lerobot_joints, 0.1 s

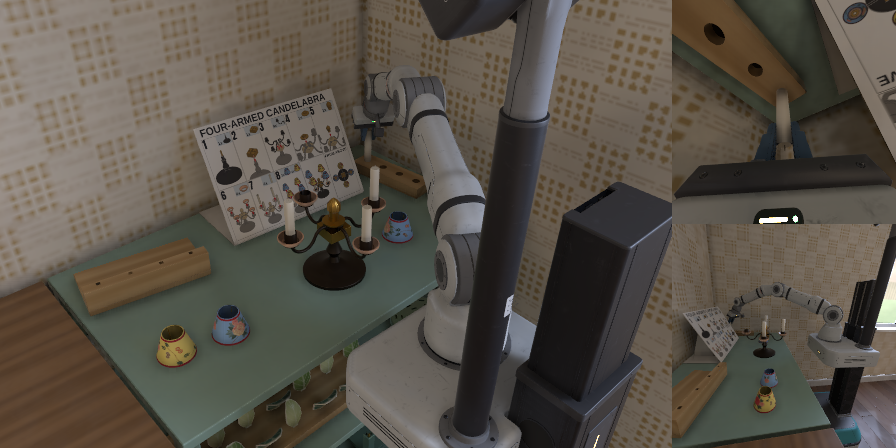R joints 31 66 47 1 37 -3, 790 -434 114, 44 -25 -86, 49 87 0, 19. Torso joints 478. Base. Camera -419 694 928, 64 -53 -56, -64 -77 -1
{"j1.pos": 30.9, "j2.pos": 65.9, "j3.pos": 47.1, "j4.pos": 1.4, "j5.pos": 36.6, "j6.pos": -2.8, "grip.pos": 18, "t1.pos": 477.5, "forward.pos": 0.0, "left.pos": 0.0, "turn_left.pos": 0.0}

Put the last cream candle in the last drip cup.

{"j1.pos": 31.0, "j2.pos": 63.2, "j3.pos": 46.6, "j4.pos": 1.7, "j5.pos": 39.8, "j6.pos": -3.4, "grip.pos": 14, "t1.pos": 477.6, "forward.pos": 0.0, "left.pos": 0.0, "turn_left.pos": 0.0}
